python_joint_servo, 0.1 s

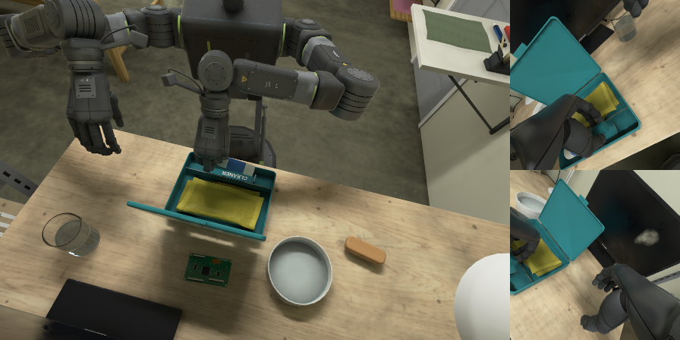R joints 115 58 -69 116 -98 92 -131, 477 -227 162, 4 0 -100, 99 14 4, 60, tips 15 9 125, 21 84 126, 4 84 125, -13 85 122, -28 87 109. L joints 113 15 -81 102 77 -96 75, 466 -27 78, -14 9 -99, -98 16 15, 16, tips 17 -28 124, 27 -59 126, 8 -60 125, -11 -43 56, -22 -42 51. Torso joints 184. Base. Camera 819 49 636, -50 5 -86, -3 100 8
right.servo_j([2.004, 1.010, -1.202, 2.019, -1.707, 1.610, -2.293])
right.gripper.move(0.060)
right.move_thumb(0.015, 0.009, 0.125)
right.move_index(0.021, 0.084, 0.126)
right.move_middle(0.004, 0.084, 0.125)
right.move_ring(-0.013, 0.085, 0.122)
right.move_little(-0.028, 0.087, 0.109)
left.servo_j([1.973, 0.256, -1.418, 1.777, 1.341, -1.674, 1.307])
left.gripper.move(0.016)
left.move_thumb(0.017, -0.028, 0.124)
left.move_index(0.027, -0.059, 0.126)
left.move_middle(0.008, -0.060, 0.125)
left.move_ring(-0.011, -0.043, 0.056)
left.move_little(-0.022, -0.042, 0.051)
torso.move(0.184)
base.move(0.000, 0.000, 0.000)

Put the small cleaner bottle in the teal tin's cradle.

right.gripper.move(0.059)
right.move_ring(-0.013, 0.084, 0.122)
right.move_little(-0.027, 0.087, 0.109)
left.servo_j([1.967, 0.238, -1.448, 1.776, 1.318, -1.686, 1.308])
left.gripper.move(0.001)
left.move_thumb(0.022, -0.063, 0.110)
left.move_index(0.021, -0.041, 0.118)
left.move_middle(0.006, -0.046, 0.118)
left.move_ring(-0.010, -0.043, 0.056)
